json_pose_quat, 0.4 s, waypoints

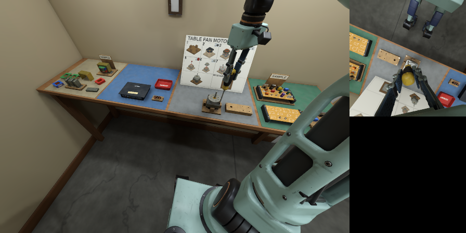R 495 18 233, -1 -2 -100, -62 78 -1, 31. Base. Camera -6 152 522, 61 14 -78, 22 -98 0
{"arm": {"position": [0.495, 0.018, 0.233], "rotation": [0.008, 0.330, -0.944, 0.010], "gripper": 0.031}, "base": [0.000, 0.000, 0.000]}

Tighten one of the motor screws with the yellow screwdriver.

{"arm": {"position": [0.496, 0.017, 0.231], "rotation": [0.007, -0.113, -0.994, 0.007], "gripper": 0.000}, "base": [0.000, 0.000, 0.001]}
